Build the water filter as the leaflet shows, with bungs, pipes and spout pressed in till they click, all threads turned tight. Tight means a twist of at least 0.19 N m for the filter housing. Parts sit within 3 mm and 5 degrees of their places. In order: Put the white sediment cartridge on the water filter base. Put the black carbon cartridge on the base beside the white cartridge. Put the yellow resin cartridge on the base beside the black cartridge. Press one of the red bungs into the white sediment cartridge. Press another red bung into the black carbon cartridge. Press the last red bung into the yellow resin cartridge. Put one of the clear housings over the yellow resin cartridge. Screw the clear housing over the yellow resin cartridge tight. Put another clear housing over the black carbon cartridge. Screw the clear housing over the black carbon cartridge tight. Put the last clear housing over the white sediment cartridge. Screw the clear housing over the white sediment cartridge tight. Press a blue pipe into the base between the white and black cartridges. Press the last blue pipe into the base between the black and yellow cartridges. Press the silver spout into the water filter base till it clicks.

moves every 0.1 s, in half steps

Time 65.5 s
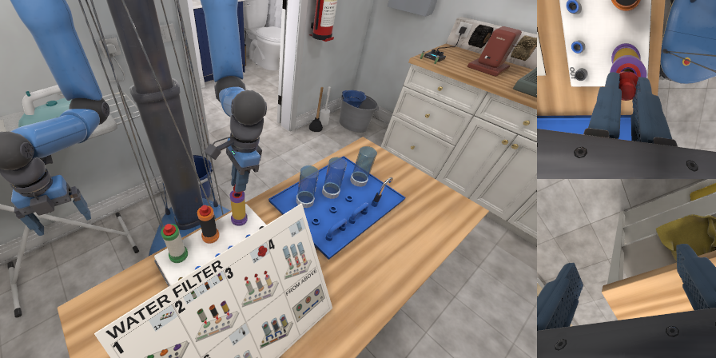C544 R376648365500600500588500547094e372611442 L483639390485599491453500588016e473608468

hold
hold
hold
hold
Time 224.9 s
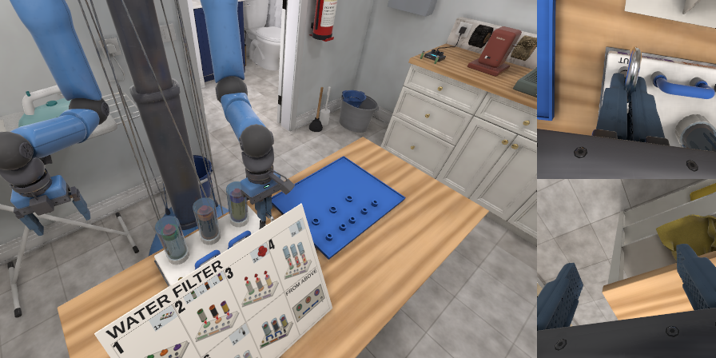C544 R376648365500600500588500547094e372611442 L502655378509598484421497439008e475607463

L513510506
L513510504
L513508504
L514508503
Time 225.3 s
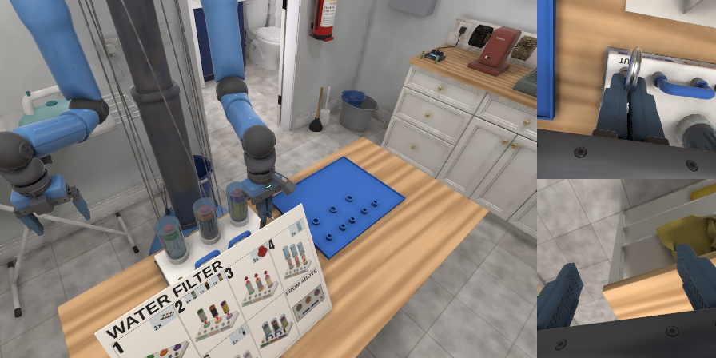C544 R376648365500600500588500547094e372611442 L502655378507599485421497439008e475606463

L512510502
L508510503
L506508502
L506508502
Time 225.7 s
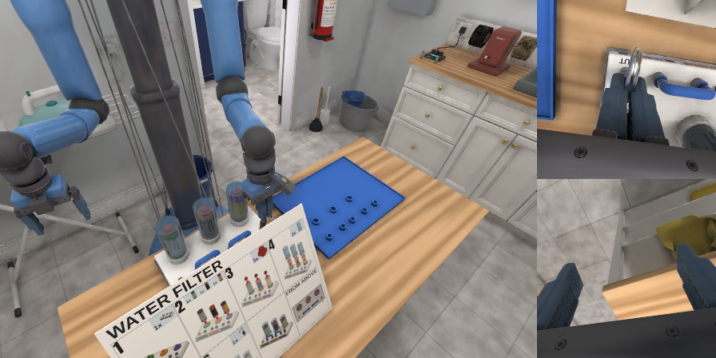C544 R376648365500600500588500547094e372611442 L502655378508599486421498439008e475606462

hold
hold
L504508501
L503508499
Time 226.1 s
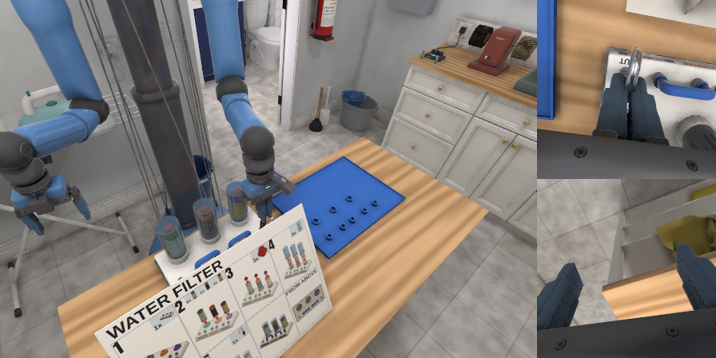C544 R376648365500600500588500547094e372611442 L502655378509599486421499439008e475606462

L501508498
L499508497
hold
hold
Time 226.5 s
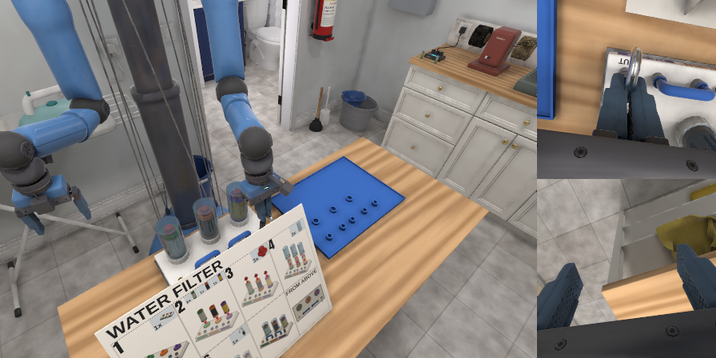C544 R376648365500600500588500547094e372611442 L502655377510599486421500439008e475606462

hold
L501520498
L501530498
L502538501
L504544499
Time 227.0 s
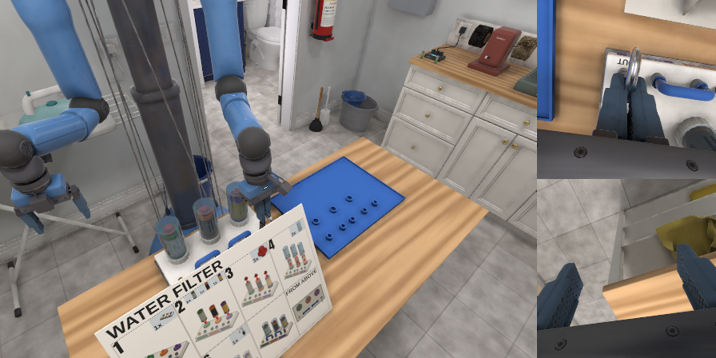C544 R375647366500600499588500547094e372611442 L502655377511598485421500439008e475606462

L504546499
L504546499503500503500
hold
hold
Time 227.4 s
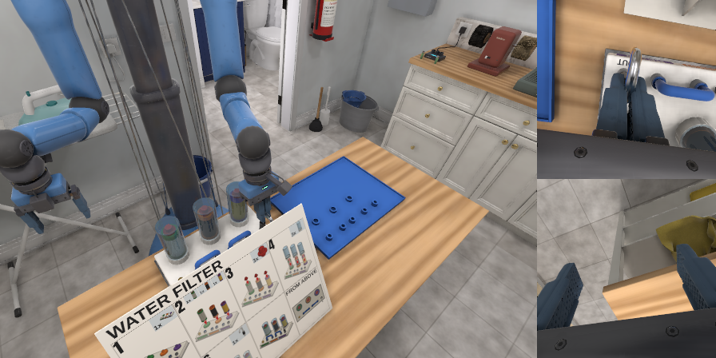C544 R375648366500600499588500547094e372611442 L502655377512598485420500439008e475606462

L504534499
L504522499
L503508499
L503496499
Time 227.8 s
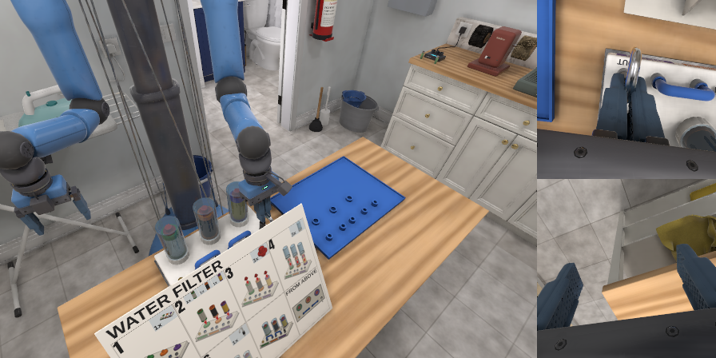C544 R376648365500600500588500547094e372611442 L502655377511598485420500440008e475607463

L503494499
hold
hold
L503494499500498500524
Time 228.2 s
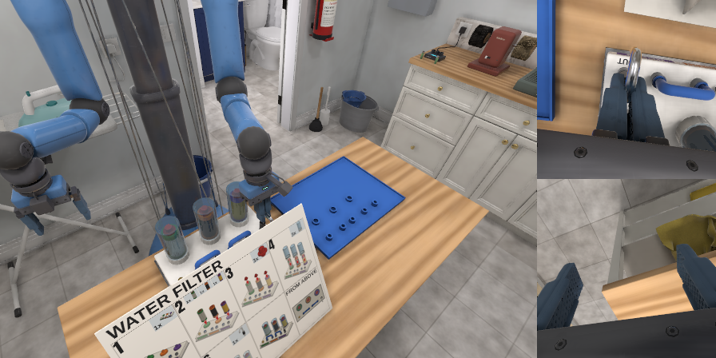C544 R376648365500600500588500547094e372611441 L502655377511598486420500440008e475606462

L503496499
hold
L502496501501500503500
hold
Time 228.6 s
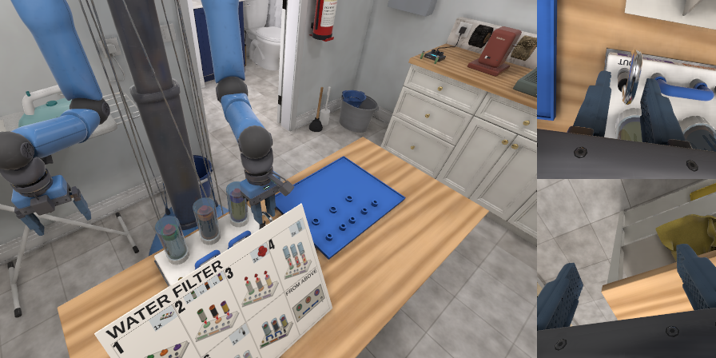C544 R376648365500600500588500547094e372611442 L502655377510598486420500439032e475606462

L500502500500500500500
hold
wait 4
L499500502
hold
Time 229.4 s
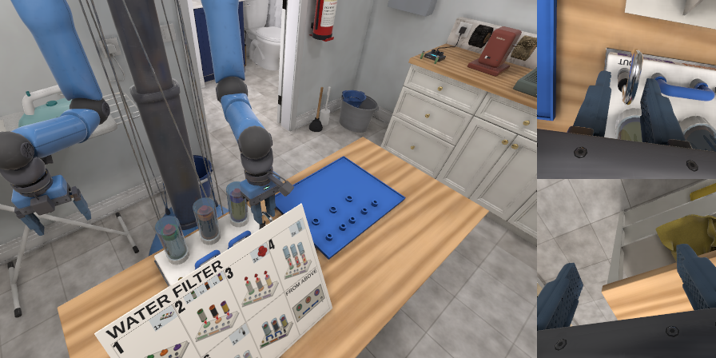C544 R376648365500600500588500547094e372611442 L502655377510599486420500439032e475606462

hold
hold
L500484500
L500466500
L500460500
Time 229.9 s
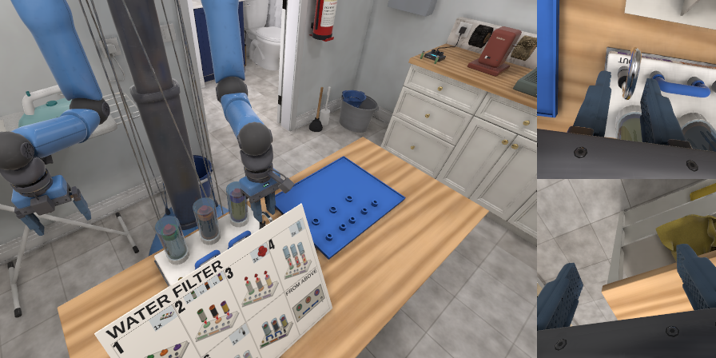C544 R376648365500600500588500547094e372611442 L502652377510598486420500439032e475606462

L499462502500500500538
L499458508497500501500
L501454517496498501500
L502446532495498503500
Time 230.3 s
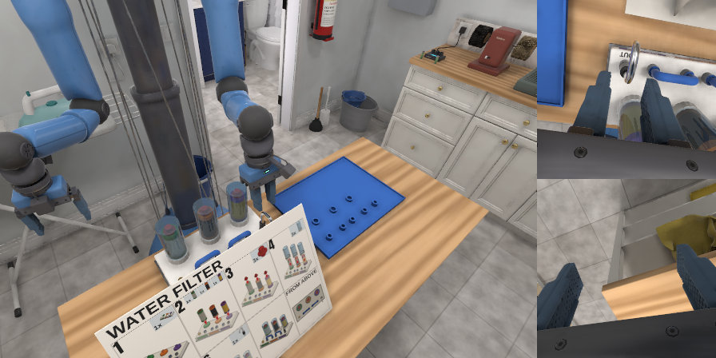C544 R376648365500600500588500547094e372611442 L502642379510598484421498439032e475606463

L501436547493498502500
L499438552491498501500
L500446551493500502500
L499458540495500503500
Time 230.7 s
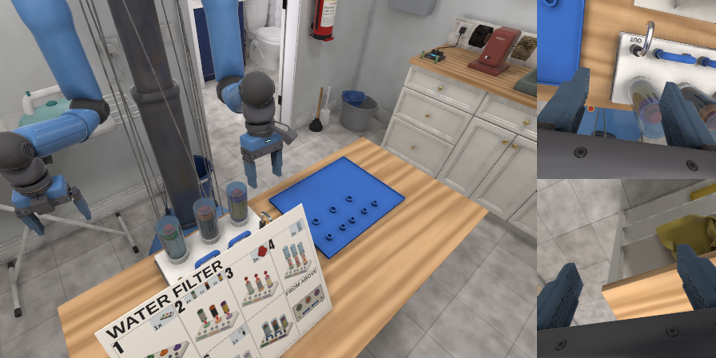C544 R376648365500600500588500547094e372611442 L502628390509597478421493439070e474608470

L500472525
L501486511
L499496502500500500500
L500500500
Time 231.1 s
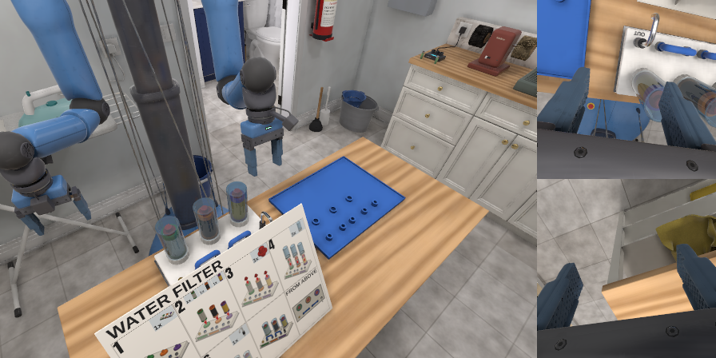C544 R376648365500600500588500547094e372611442 L502624393508597477422492438070e474609471

hold
hold
hold
hold
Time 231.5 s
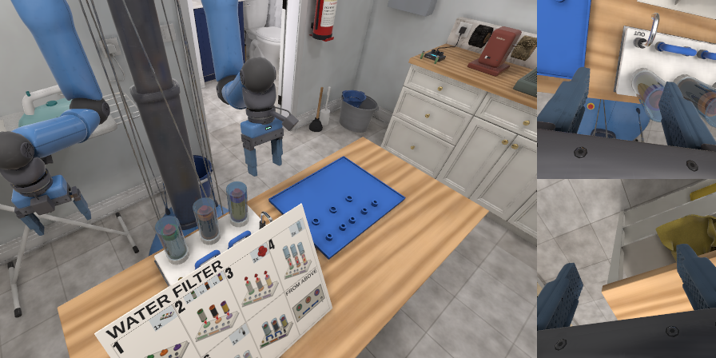C544 R376648365500600500588500547094e372611442 L502624394508597477422492438070e474609471

hold
hold
hold
hold
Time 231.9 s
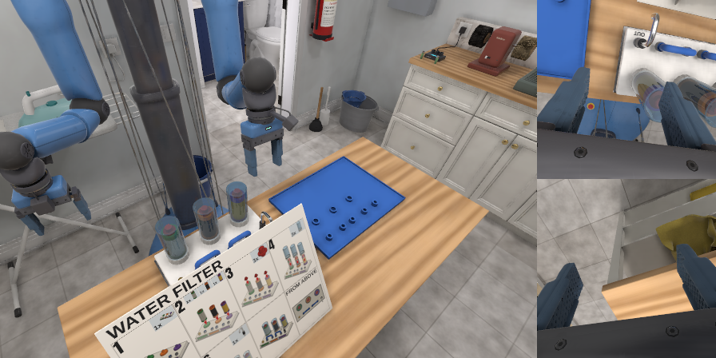C544 R376648365500600500588500547094e372611442 L502624393508597477422492438070e474609471

hold
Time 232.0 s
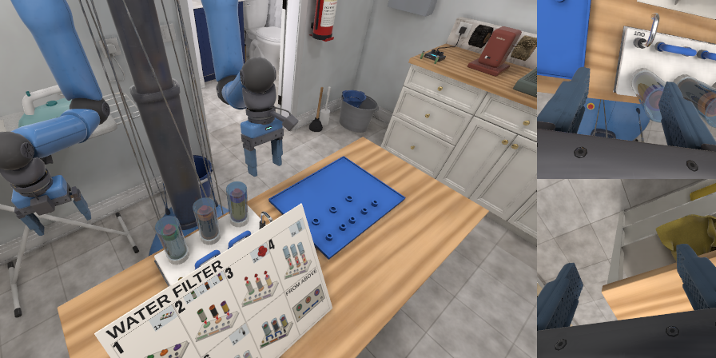C544 R376648365500600500588500547094e372611442 L502624393508597477422492438070e474609471

hold
hold
hold
hold
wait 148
done
